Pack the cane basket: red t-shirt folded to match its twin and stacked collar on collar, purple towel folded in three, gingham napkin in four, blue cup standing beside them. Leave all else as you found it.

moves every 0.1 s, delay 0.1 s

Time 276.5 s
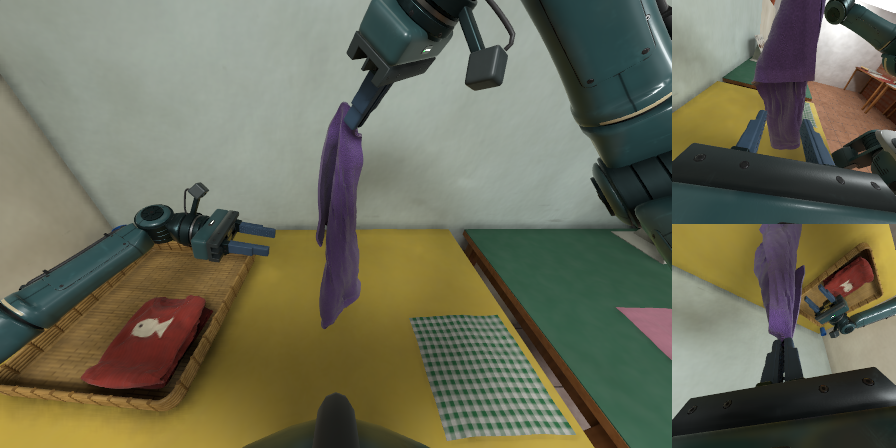C536 R503517337458580542437507423004e581522305 L462575342598521500500499400047e381572273 E500536

hold
hold
hold
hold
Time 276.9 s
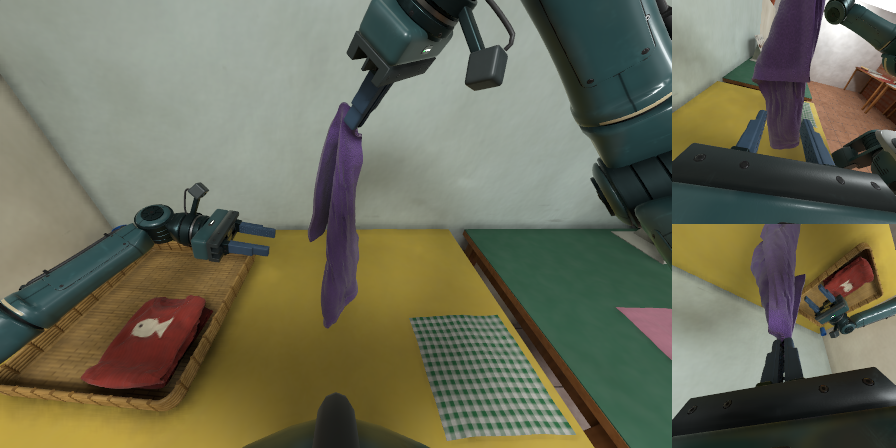C536 R503517337458580542437507423004e581522305 L462575342598521500500499400047e381572273 E500536

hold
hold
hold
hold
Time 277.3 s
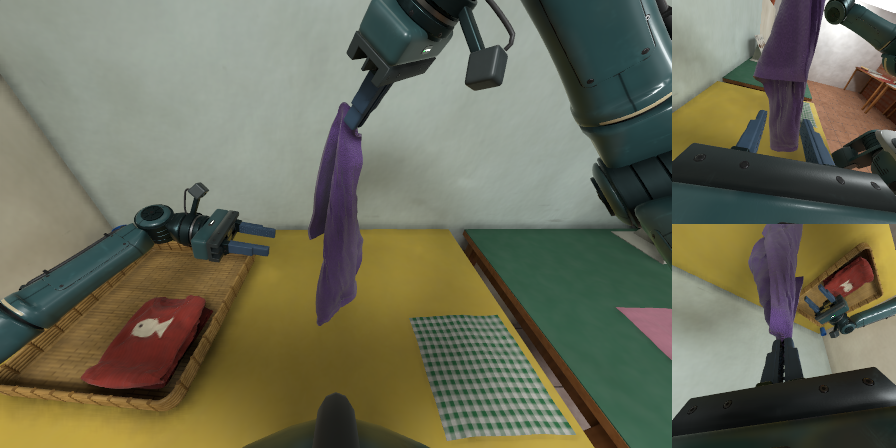C536 R503517337458580542437507423004e581522305 L462575342598521500500499400047e381572273 E500536

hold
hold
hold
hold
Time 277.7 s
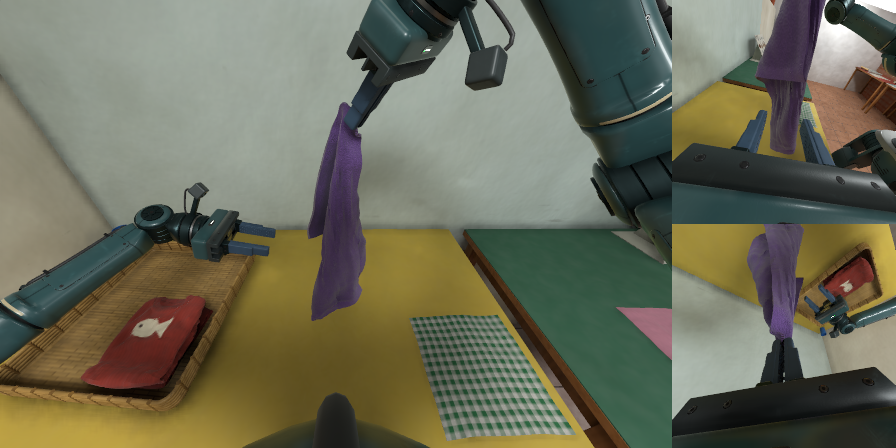C536 R503517337458580542437507423004e581522305 L462575342598521500500499400047e381572273 E500536

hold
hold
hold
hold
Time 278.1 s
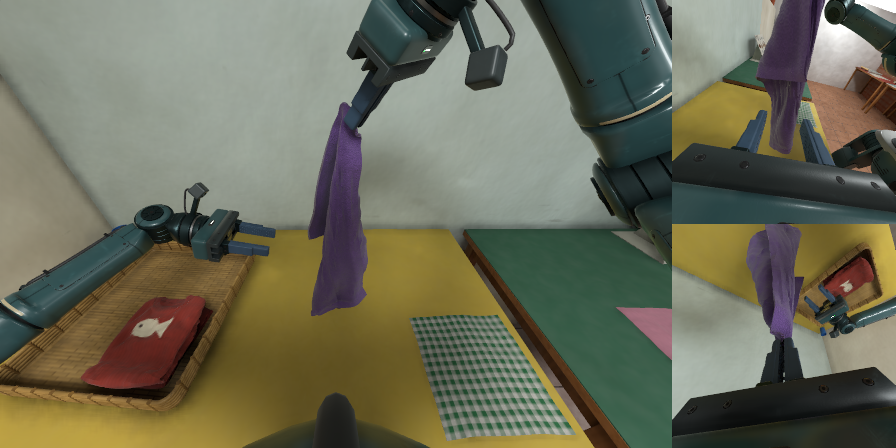C536 R503517337458580542437507423004e581522305 L462575342598521500500499400047e381572273 E500536

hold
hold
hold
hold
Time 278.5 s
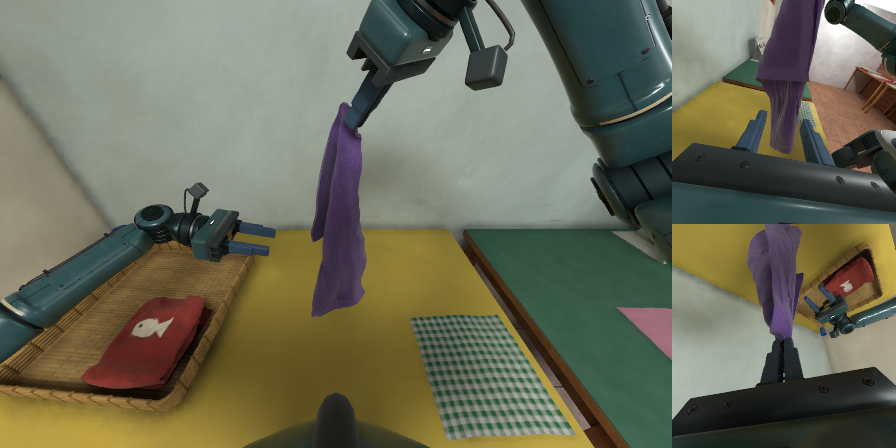C536 R503517337458580542437507423004e581522305 L462575342598521500500499400047e381572273 E500536

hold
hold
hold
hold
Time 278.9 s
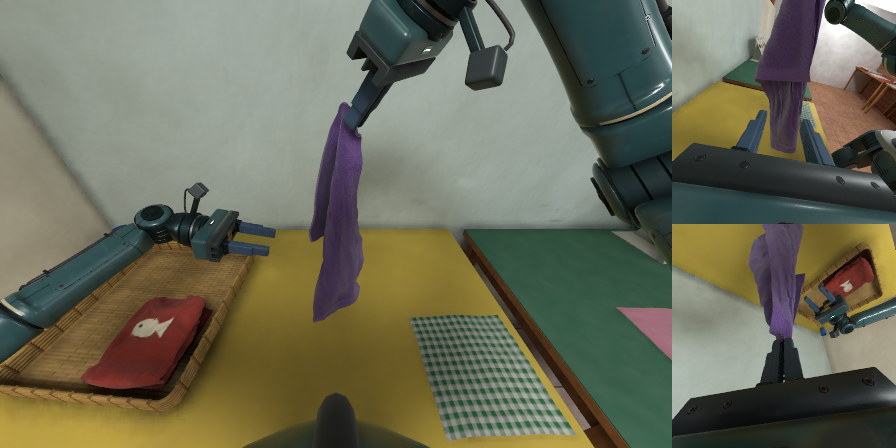C536 R503517337458580542437507423004e581522305 L462575342598521500500499400047e381572273 E500536

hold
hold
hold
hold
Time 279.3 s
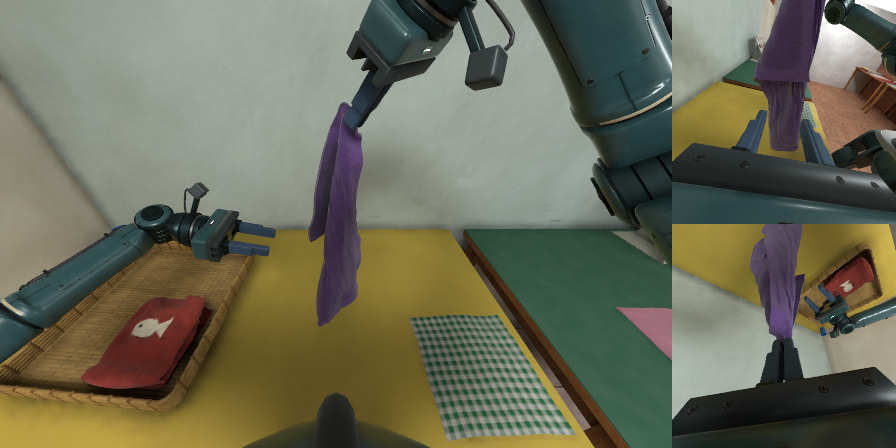C536 R503517337458580542437507423004e581522305 L462575342598521500500499400047e381572273 E500536

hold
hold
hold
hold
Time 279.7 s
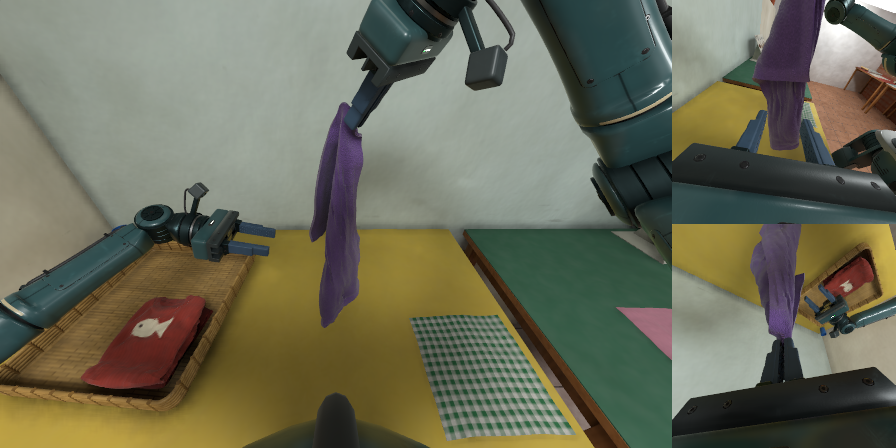C536 R503517337458580542437507423004e581522305 L462575342598521500500499400047e381572273 E500536

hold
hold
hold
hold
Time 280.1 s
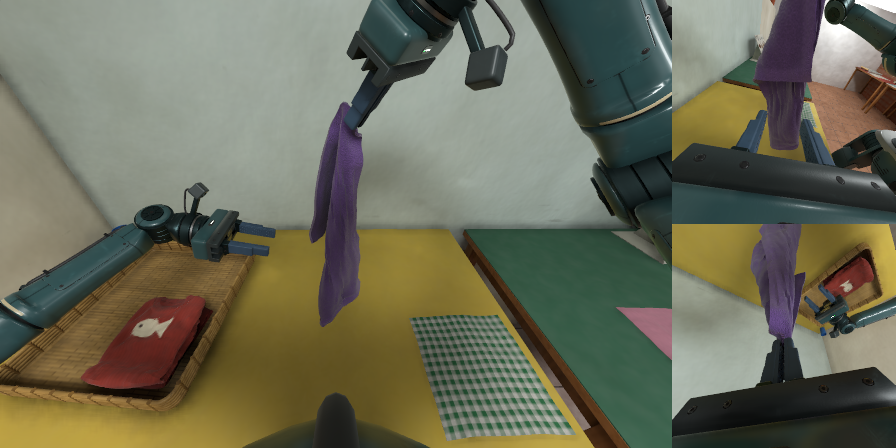C536 R503517337458580542437507423004e581522305 L462575342598521500500499400047e381572273 E500536

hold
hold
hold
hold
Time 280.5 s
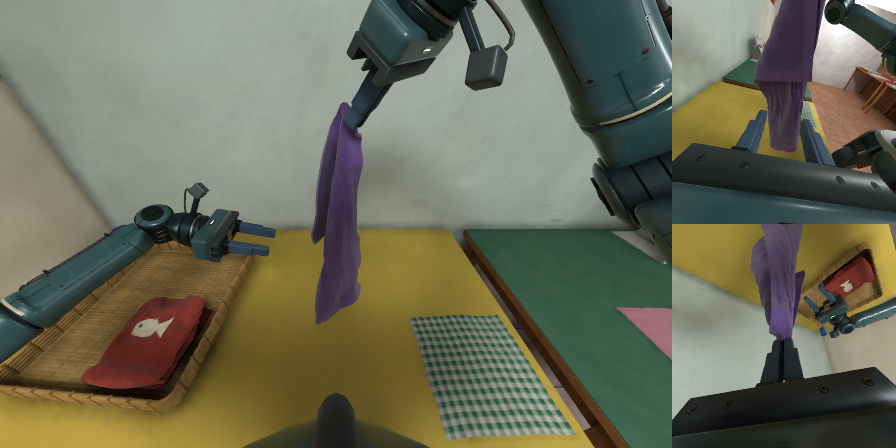C536 R503517337458580542437507423004e581522305 L462575342598521500500499400047e381572273 E500536

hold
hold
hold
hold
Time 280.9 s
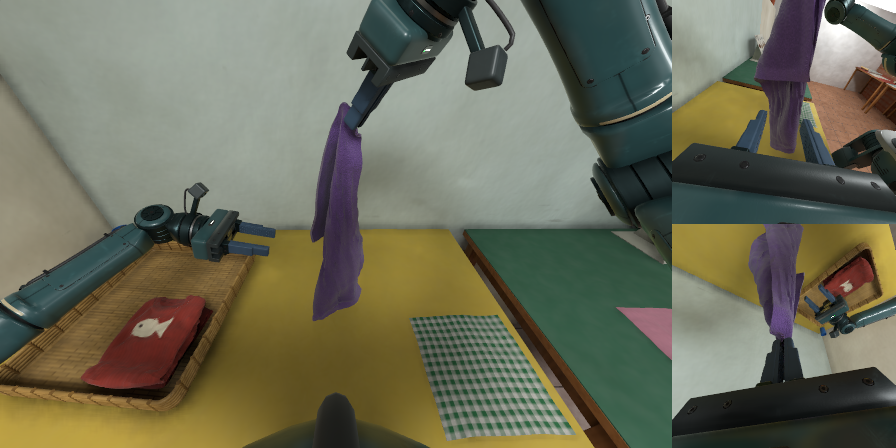C536 R503517337458580542437507423004e581522305 L462575342598521500500499400047e381572273 E500536

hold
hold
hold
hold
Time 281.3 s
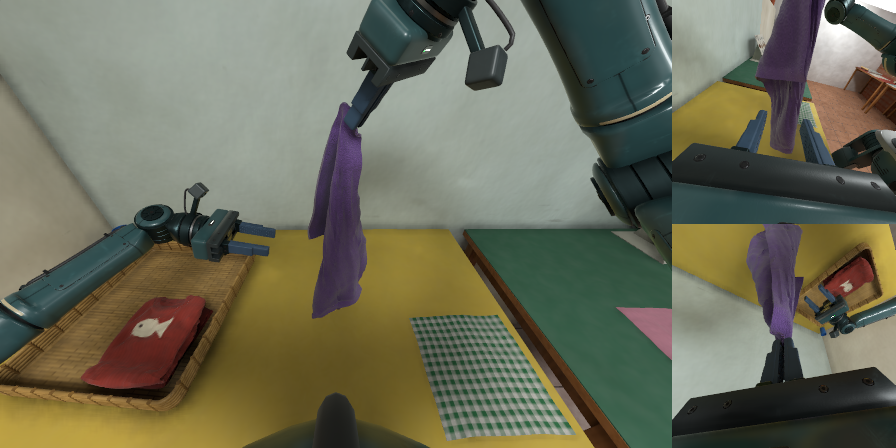C536 R503517337458580542437507423004e581522305 L462575342598521500500499400047e381572273 E500536

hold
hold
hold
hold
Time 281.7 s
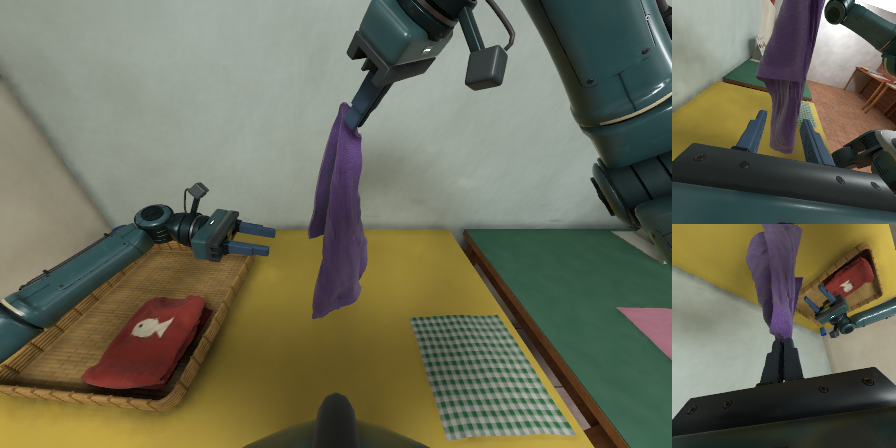C536 R503517337458580542437507423004e581522305 L462575342598521500500499400047e381572273 E500536

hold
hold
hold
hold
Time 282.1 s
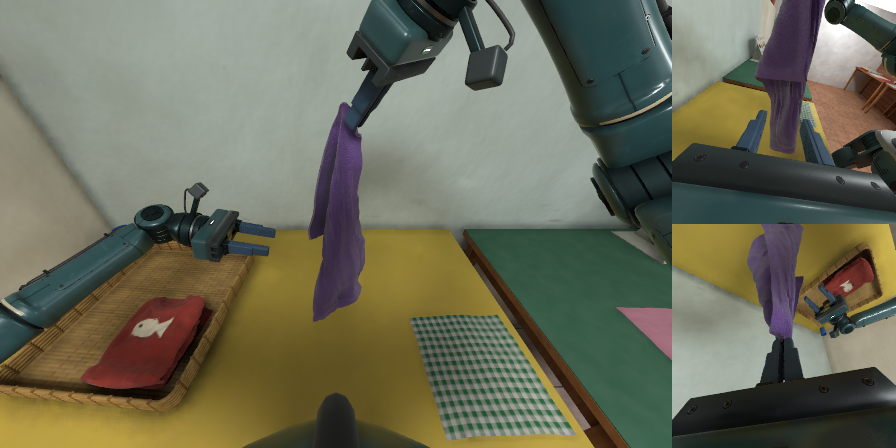C536 R503517337458580542437507423004e581522305 L462575342598521500500499400047e381572273 E500536

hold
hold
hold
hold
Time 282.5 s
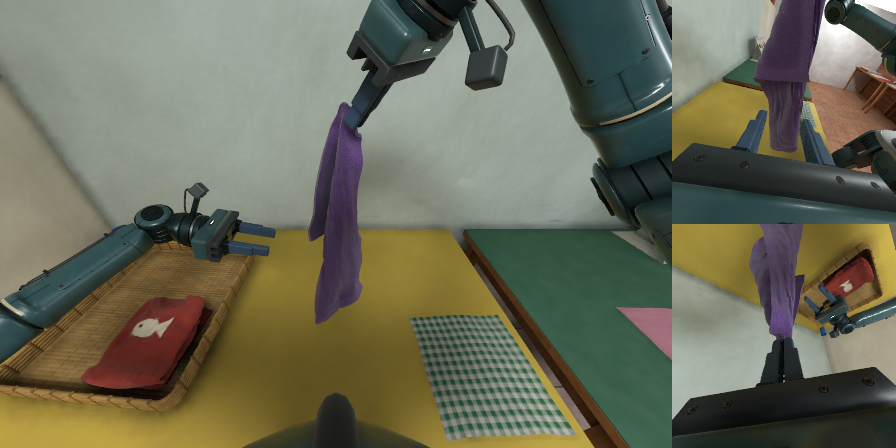C536 R503517337458580542437507423004e581522305 L462575342598521500500499400047e381572273 E500536

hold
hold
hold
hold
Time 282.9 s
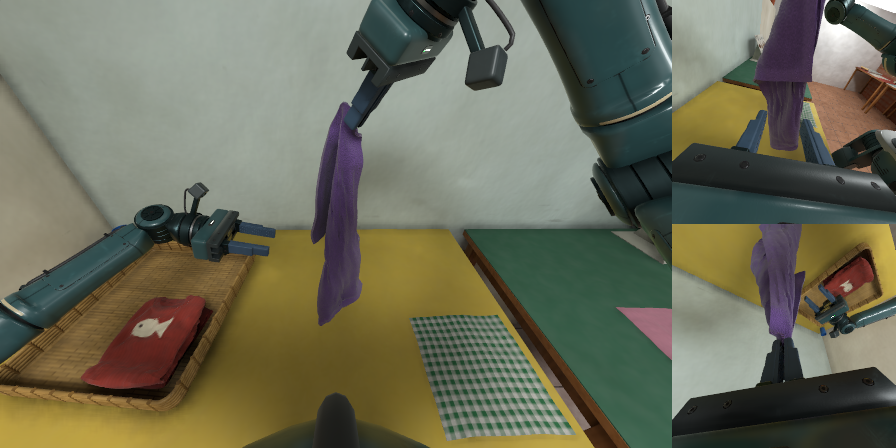C536 R503517337458580542437507423004e581522305 L462575342598521500500499400047e381572273 E500536

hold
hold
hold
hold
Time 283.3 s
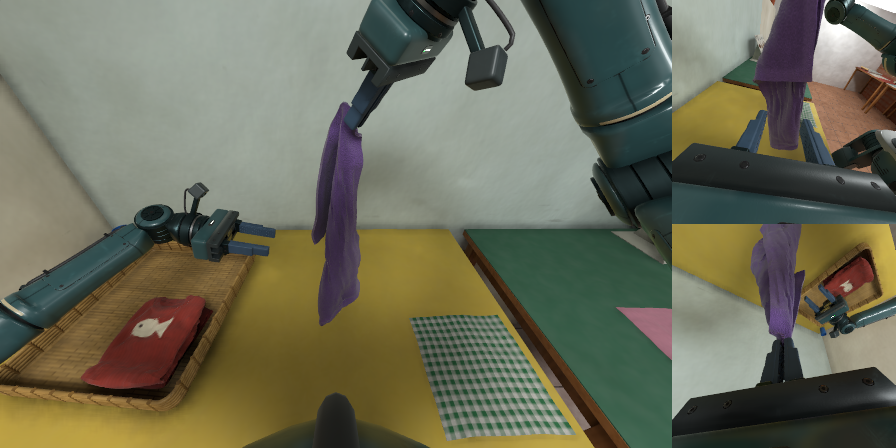C536 R503517337458580542437507423004e581522305 L462575342598521500500499400047e381572273 E500536

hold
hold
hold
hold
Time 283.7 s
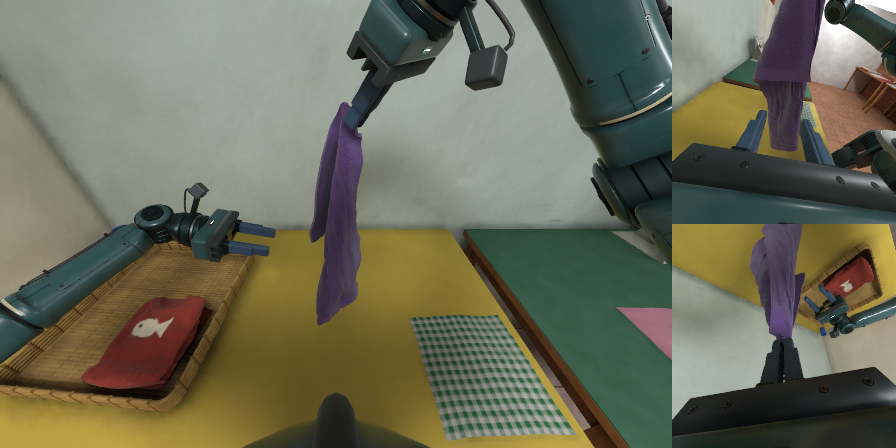C536 R503517337458580542437507423004e581522305 L462575342598521500500499400047e381572273 E500536

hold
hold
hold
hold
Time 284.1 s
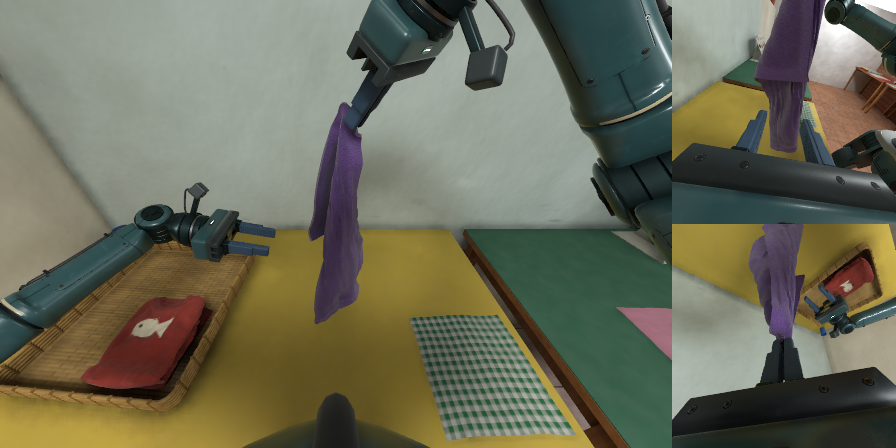C536 R503517337458580542437507423004e581522305 L462575342598521500500499400047e381572273 E500536

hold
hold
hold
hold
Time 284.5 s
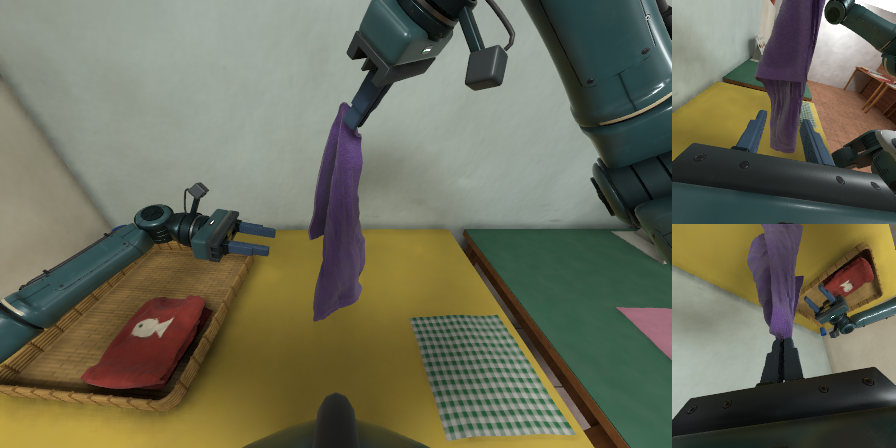C536 R503517337458580542437507423004e581522305 L462575342598521500500499400047e381572273 E500536

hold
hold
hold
R500499500499502501500 L503497498500496500500
R500499500497505502500 L505494497501493499500
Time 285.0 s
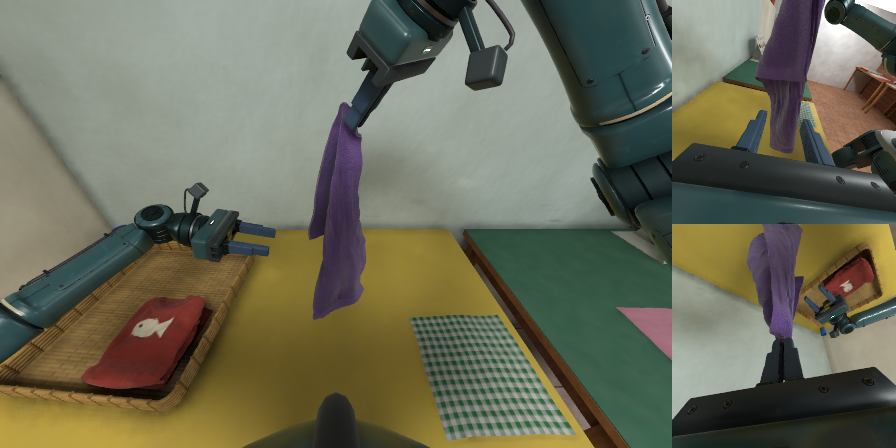C536 R503517337458580542436507423004e581522305 L463575342598521501501499400047e381572273 E500536

R500499500497507503500 L506492496501491499500
R500500500497507504500 L506492496500491499500
R500500500496507504500 L506493495500491498500
R501500500496507503500 L506493496500491498500
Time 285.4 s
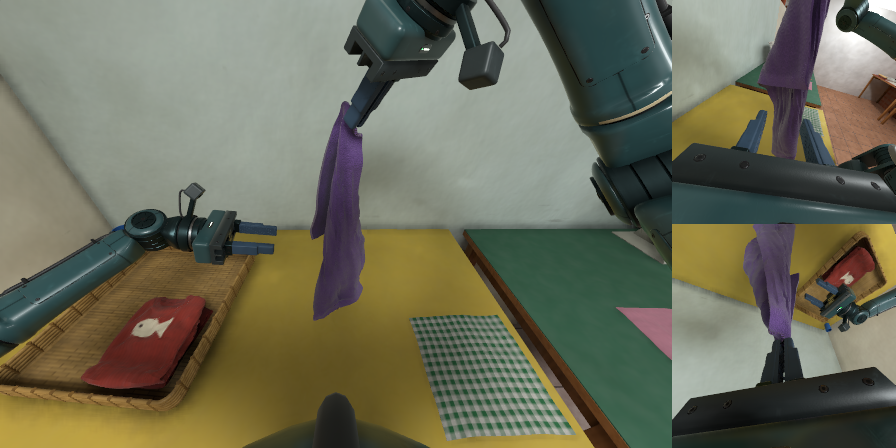C536 R503516337458581542428498431004e581522305 L466571340597519515516500401047e376571267 E500536

R500500500496507503500 L505493496500491499500
R500500500496507504500 L506492496501492499500
R500500500496507504500 L506493495501492499500
R501500501497507504500 L506493496500491499500
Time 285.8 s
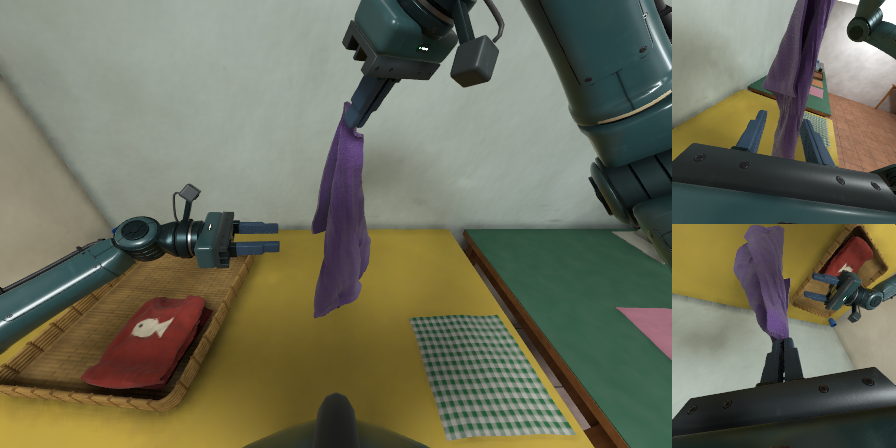C536 R503516337458581541422491439004e581522306 L468568338594518528528501404047e373568263 E500536

R500499500497508504500 L505492496500491499500
R500499500496508504500 L505492496500492498500
R500500500496507503500 L506493496500492498500
R500500500496507503500 L506493496501491499500
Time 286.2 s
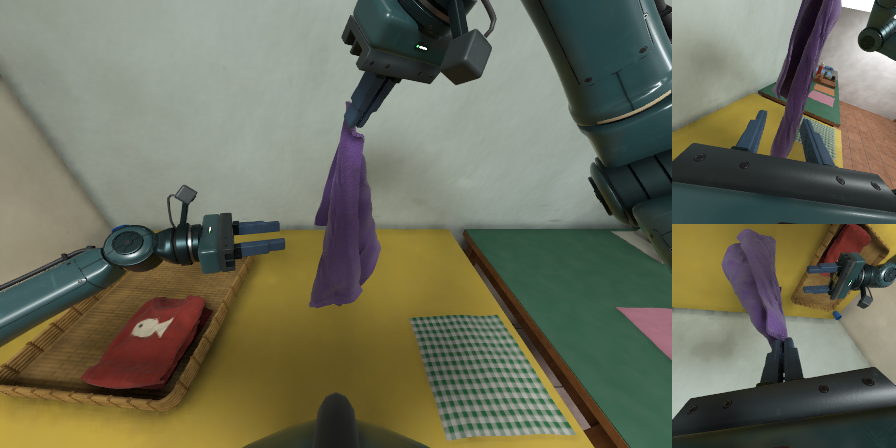C536 R503516337458581542417484447004e581522306 L470566337591516538539500408047e371565260 E500536

R500500500496507504500e503497498 L505493495501491500500
R500499500496507504500 L505493495500492499500e493477500
L503495497500495498500e496485500
R500500500 Le499494500
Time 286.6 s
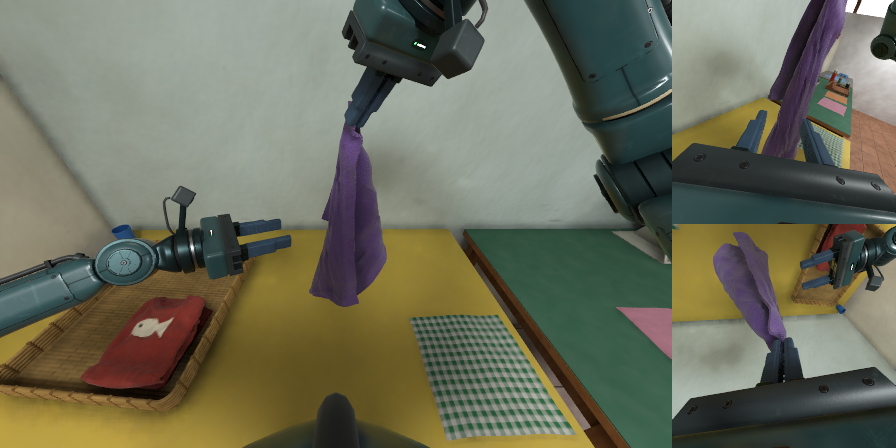C536 R503516337458581541413477456004e581521305 L472563335586515550550501414047e369557260 E500536

L500500499
hold
hold
hold
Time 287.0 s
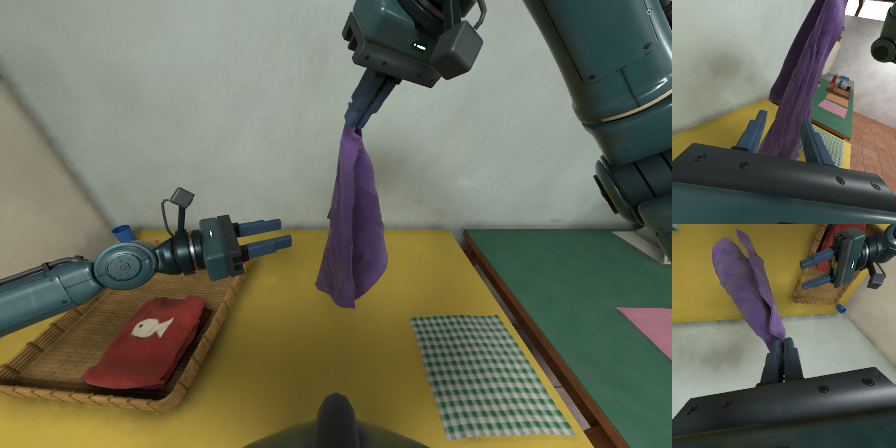C536 R503516337458581541413477456004e581522305 L472563335585514550551500414047e368556259 E500536

hold
hold
hold
hold
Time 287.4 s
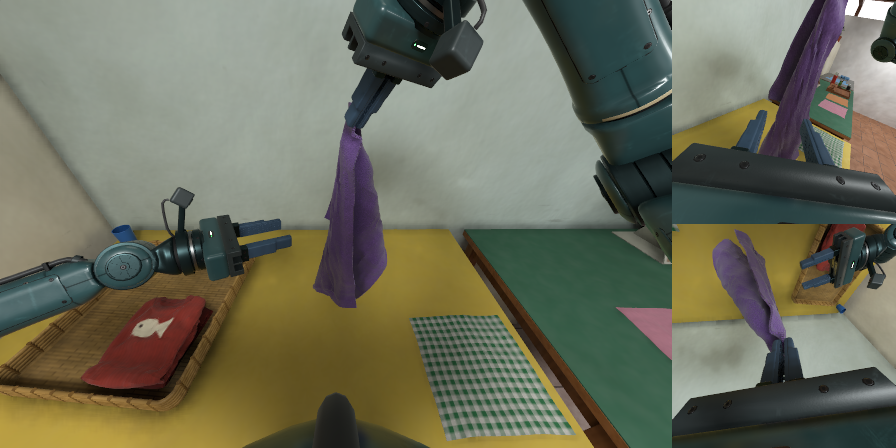C536 R503516337458581541413477456004e581522305 L472563335585514550551500414047e368556259 E500536

hold
hold
hold
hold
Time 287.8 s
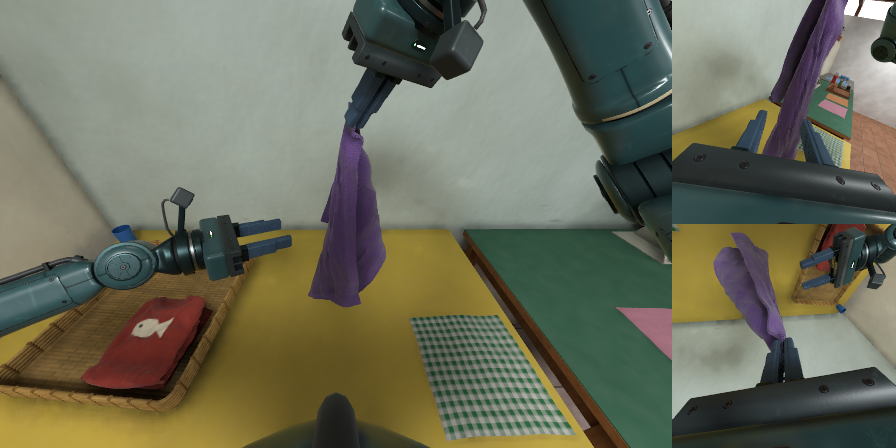C536 R503516337458581541413477456004e581522305 L472563335585514550551500414047e368556259 E500536

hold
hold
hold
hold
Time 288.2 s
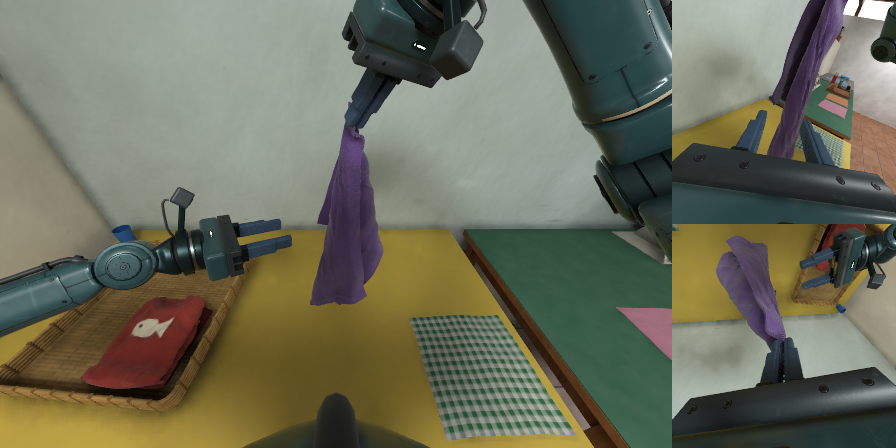C536 R503516337458581541413477456004e581522305 L472563335585514550551500414047e368556259 E500536

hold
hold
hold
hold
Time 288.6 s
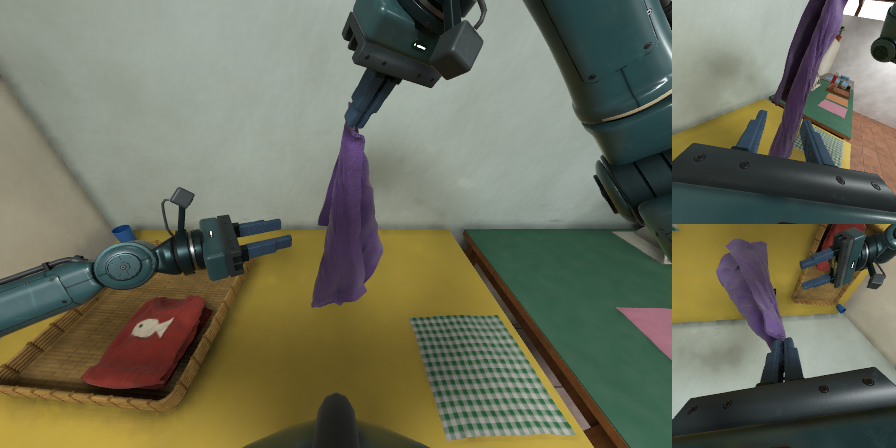C536 R503516337458581541413477456004e581522305 L472563335585514550551500414047e368556259 E500536

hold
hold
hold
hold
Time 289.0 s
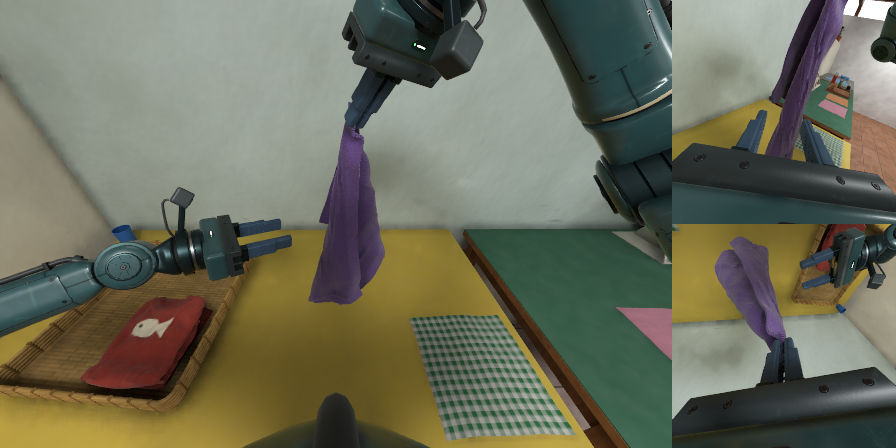C536 R503516337458581541413477456004e581522305 L472563335585514550551500414047e368556259 E500536

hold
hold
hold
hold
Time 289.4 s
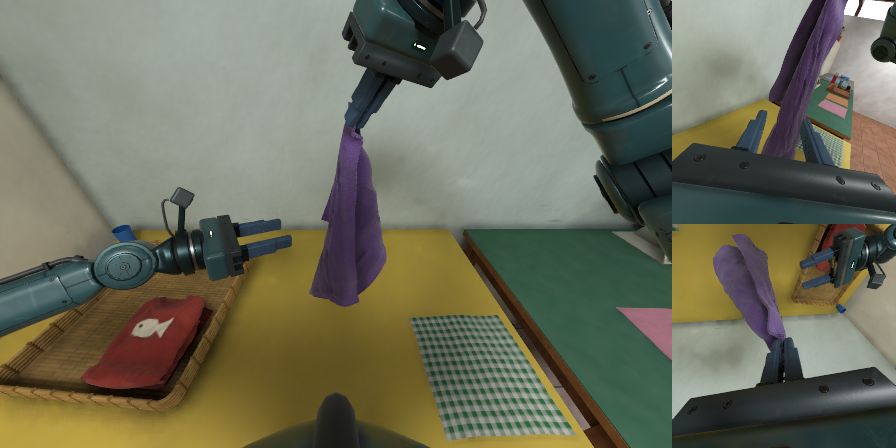C536 R503516337458581541413477456004e581522305 L472563335585514550551500414047e368556259 E500536

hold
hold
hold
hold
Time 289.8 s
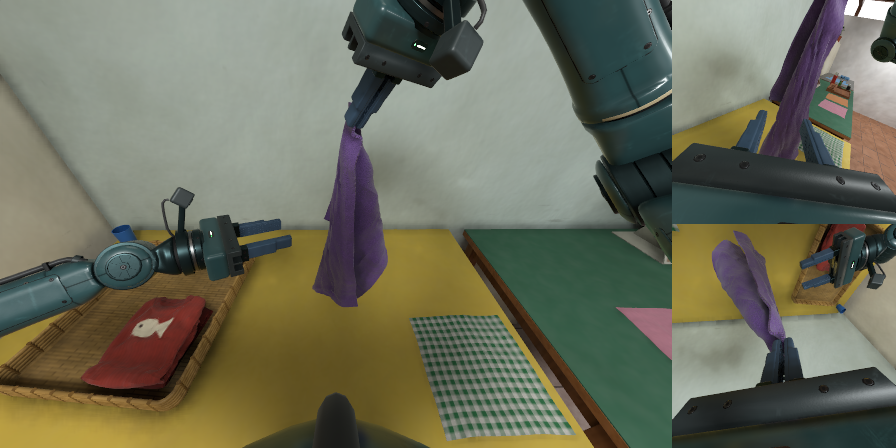C536 R503516337458581541413477456004e581522305 L472563335585514550551500414047e368556259 E500536

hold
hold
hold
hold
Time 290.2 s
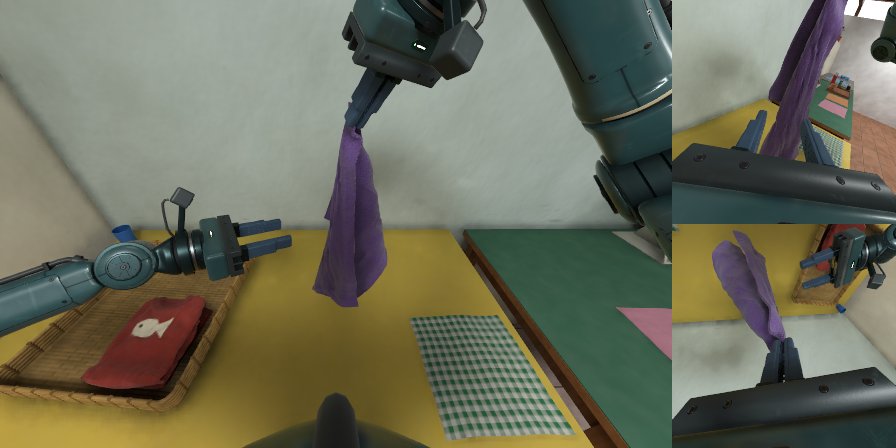C536 R503516337458581541413477456004e581522305 L472563335585514550551500414047e368556259 E500536

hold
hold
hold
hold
